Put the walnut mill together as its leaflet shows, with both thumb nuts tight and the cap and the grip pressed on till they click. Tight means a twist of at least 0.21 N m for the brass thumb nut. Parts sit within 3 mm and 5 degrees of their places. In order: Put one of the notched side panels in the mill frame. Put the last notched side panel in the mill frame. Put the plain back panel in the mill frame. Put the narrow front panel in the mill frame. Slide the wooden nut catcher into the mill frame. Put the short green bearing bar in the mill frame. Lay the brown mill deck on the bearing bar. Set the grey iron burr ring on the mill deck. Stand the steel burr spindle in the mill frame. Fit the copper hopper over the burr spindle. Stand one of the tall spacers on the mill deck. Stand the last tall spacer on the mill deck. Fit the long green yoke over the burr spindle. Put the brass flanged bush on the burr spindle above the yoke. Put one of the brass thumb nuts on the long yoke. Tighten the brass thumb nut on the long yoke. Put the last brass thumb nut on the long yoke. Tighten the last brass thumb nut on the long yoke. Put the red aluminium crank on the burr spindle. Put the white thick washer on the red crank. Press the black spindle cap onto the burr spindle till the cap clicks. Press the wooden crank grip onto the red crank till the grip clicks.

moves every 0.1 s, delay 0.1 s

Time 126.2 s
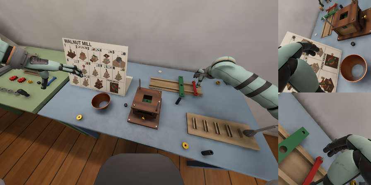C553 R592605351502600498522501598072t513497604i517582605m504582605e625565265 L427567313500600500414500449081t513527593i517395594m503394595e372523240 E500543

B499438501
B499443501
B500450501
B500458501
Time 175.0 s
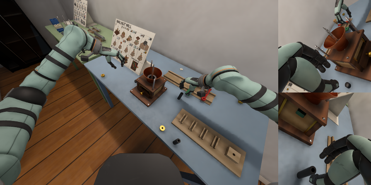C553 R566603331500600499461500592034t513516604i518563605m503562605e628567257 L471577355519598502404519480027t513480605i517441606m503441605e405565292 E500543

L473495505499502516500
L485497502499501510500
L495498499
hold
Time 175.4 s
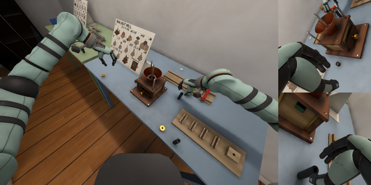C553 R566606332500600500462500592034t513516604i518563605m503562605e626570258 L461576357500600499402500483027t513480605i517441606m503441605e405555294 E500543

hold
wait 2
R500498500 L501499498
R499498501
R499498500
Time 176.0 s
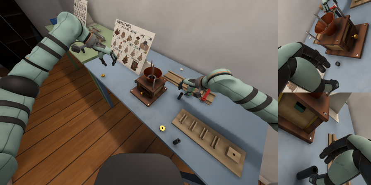C553 R566606333500600500462500592034t513516604i518563605m503562605e626570258 L461576357500600500402500483027t513480605i517441606m503441605e406555294 E500543

L500499499
hold
hold
R500505498
R501512497500501499500
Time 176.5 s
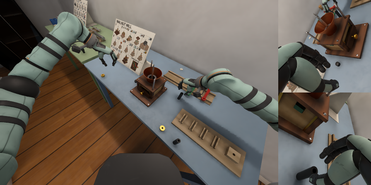C553 R566607333500600500462500592034t513516604i518563605m503562605e626570258 L461576357500600500402500483027t513480605i517441606m503441605e406555294 E500543

R500514498
R499513499
R500507499
R500501499
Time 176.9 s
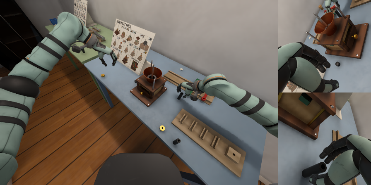C553 R566613332500600500463500593034t513516604i518563605m503562605e625574257 L461577357500600500402500483027t513480605i517441606m503441605e406555294 E500543

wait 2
Rt500503500i500498500m500498500
Rt500505500i500496500m500496500
Rt500505500
Rt500505500i500496500m500496500
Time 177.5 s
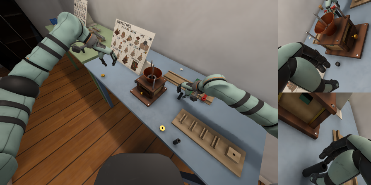C553 R566613332501600500463500593029t513519604i518560605m503560605e625574257 L461577357500600500402500483027t513480605i517441606m503441605e406555294 E500543

Rt500504500i500496500m500496500
Rt500504500i500496500m500496500
Rt500504500i500496500m500496500
Ri500496500m500496500
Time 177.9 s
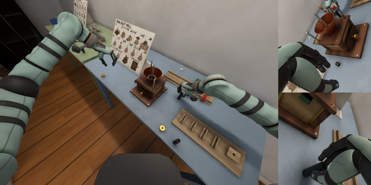C553 R566613332501600500463500593020t513523604i518556605m503555605e625574257 L461577357500600500402500483027t513480605i517441606m503441605e406555294 E500543

Rt500504500i500496500m500496500
Rt500504500i500496500m500496500
Ri500496500m500495500
Rt499499500i500495500m501500500
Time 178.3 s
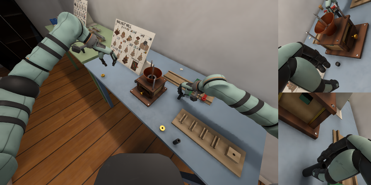C553 R566613332501600500463500593013t513526605i518552605m503552605e625574257 L461577357500600500402500483027t513480605i517441606m503441605e406555294 E500543

Rt500504498i499498499m501499499
Rt501512497i499495498m501498499
Rt502518494i499493497m500495498
Rt501513496i500494497m500496498
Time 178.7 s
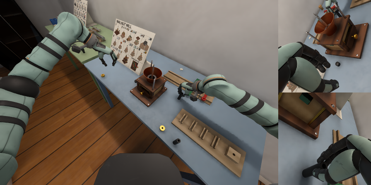C553 R566613332501600500463500593011t513528604i518550605m504552605e625574257 L461577357500600500402500483027t513480605i517441606m503441605e406555294 E500543

R500497499i500493498m500495498
R499488499
R497477500500499500500t500510497i499493498
R489469508500495500500
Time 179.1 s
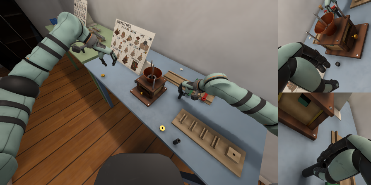C553 R566610332501600500463500593010t513529604i518550605m503552605e626573257 L461576357500600500402500483027t513480605i517441606m503441605e406555294 E500543

R479464517500491500500
R472462522500489500500e479493537
R470462524500488500500e475493539
R469461524500487500500
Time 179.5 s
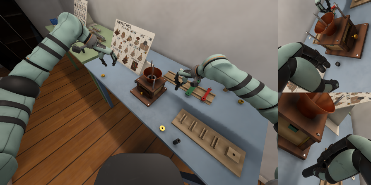C553 R556595341501600500450501587010t513528604i518550605m503551605e621568269 L461577357500600500402500483027t513480605i517441606m503441605e406555294 E500543

R469461524500487501500
R470461524501488501500t501513496i499492497m500495498
R470462523501488500500t501514495i499491496m500494497
R470462523501487500500t501516494i499490496m500493497
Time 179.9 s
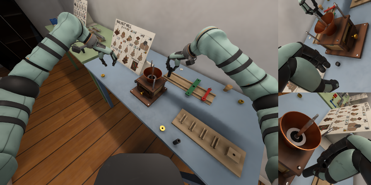C553 R543579352500600499434500575010t513529604i518550605m503551605e609562285 L461577356500600500402500483027t513480605i517441606m503441605e406555294 E500543

R470462524501488500500
R470462524500488500500m501494498
R470465524501488500500
R471480523501488501500
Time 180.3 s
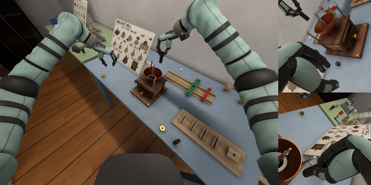C553 R530562363500600499421501561009t513529604i517550605m503551605e592551297 L461577356500600500402500483027t513480605i517441606m503441605e406555294 E500543

R474498521501489501500
R485513512501494500500
R496519503
R501513500501500500500t500513495i500492497
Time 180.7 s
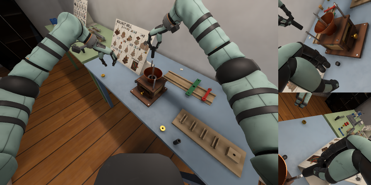C553 R521563370500600499413501550009t513529604i517550605m503551605e576546303 L461577356500600500402500483027t513480605i517441606m503441605e406555294 E500543

Rt500510497i500493498m500495498
hold
hold
R500499498
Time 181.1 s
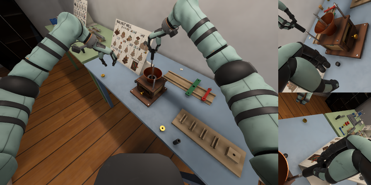C553 R520566371500600499413500550010t513528604i518550605m503551605e576548303 L461577356500600500402500483027t513480605i517441606m503441605e406555294 E500543

hold
R502500498501500501500
R503503497502500502500
R502506497502500502500
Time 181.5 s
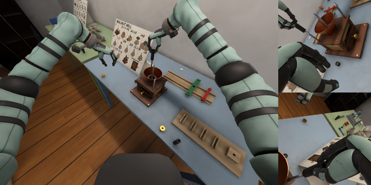C553 R521566371499600501413499550010t513528604i518550605m503551605e577549303 L461577356500600500402500483027t513480605i517441606m503441605e406555294 E500543

R501506498
R501504498
hold
hold
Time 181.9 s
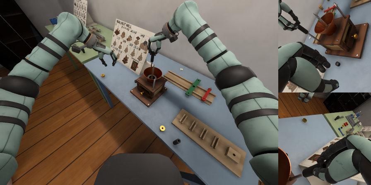C553 R521569370498600502413497550010t513528604i518550605m503551605e579552302 L461577356500600500402500483027t513480605i517441606m503441605e406555294 E500543

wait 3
R501499498
hold
hold
R501508499
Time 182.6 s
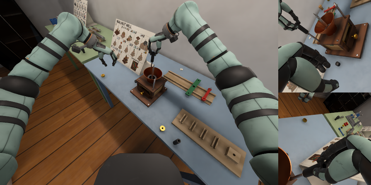C553 R521569370498600502413497550010t513528604i518550605m503551605e579552302 L461577356500600500402500483027t513480605i517441606m503441605e406555294 E500543

R501517499
R500521499
R500525499t500512496
R500524500500499500500t500511496i499494498m501496498
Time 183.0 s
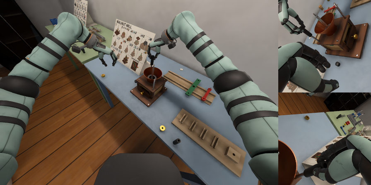C553 R521577370498600502413497550009t513528604i518549605m503551605e579556302 L461577357500600500402500483027t513480605i517441606m503441605e406555294 E500543

R500522499
R500518498
R501514498
R501507498
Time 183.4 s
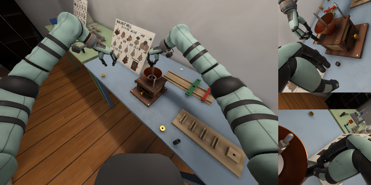C553 R521587370498600502413497549010t513528604i518550605m503551605e579562300 L461577356500600500402500483027t513480605i517441606m503441605e406555294 E500543

hold
R500499499
hold
hold
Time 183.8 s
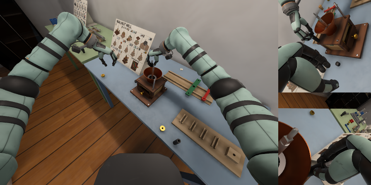C553 R521588370498600502413497549010t513528604i518550605m503551605e580564300 L461577356500600500402500483027t513480605i517441606m503441605e406555294 E500543

R500497498
hold
hold
R500498499
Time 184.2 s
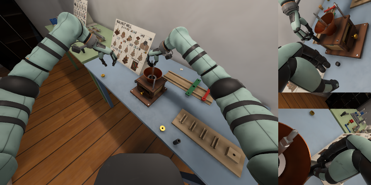C553 R521588370498600502413497549010t513528604i518550605m503551605e580563300 L461577356500600500402500483027t513480605i517441606m503441605e406555294 E500543

R500500499
R500502499
hold
hold
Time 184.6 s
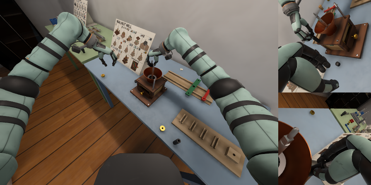C553 R521589371498600502413497549010t513528604i518550605m503551605e579564300 L461577356500600500402500483027t513480605i517441606m503441605e406555294 E500543

hold
R500499498
Rt501508498i500495498m500496499
Rt500503500i500498500m500499500
Rt500499500i500501500m500501500
Rt500499500i500502500
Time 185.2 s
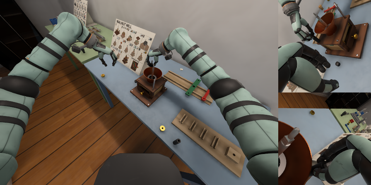C553 R521589370498600502413497549011t513527604i518550605m503551605e579564300 L461577356500600500402500483027t513480605i517441606m503441605e406555294 E500543

Rt500498500i500502500m500502500
Rt500498500i500503500m500503500
Rt500494500i500507500m500506500
Rt500493500i500508500m501507500
hold
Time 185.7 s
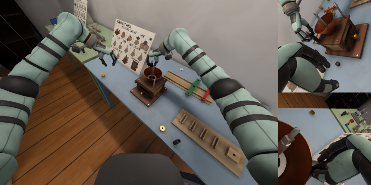C553 R521589370498600502413497549017t512525604i518554605m503555605e579564300 L461577356500600500402500483027t513480605i517441606m503441605e406555294 E500543

hold
hold
hold
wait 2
R501488499 L514503484t500504500i500496500m500496500
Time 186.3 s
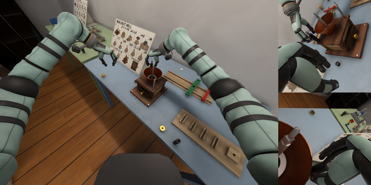C553 R521589370498600502413497549029t512519604i518560605m504560605e579564300 L461577356500600500402500483027t513480605i517441606m503441605e406555294 E500543

R501476498 L527508470
R503465495 L532510464500501500500t500503500
R505457490500501500500 L535510462
R513460480500502500500 L536511461
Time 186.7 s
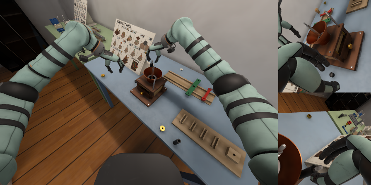C553 R522578369498600502413497549029t512519604i518560605m504560605e580559301 L472581344499600500401499483033t513484605i517437606m503438605e403559292 E500543

R521468470500502500500 L536511461500501499500e506516499
R526483463499503500500 L537511461
R529497459499504500500 L536511461500501500500
R530505457499503500500e540511475 L536511461
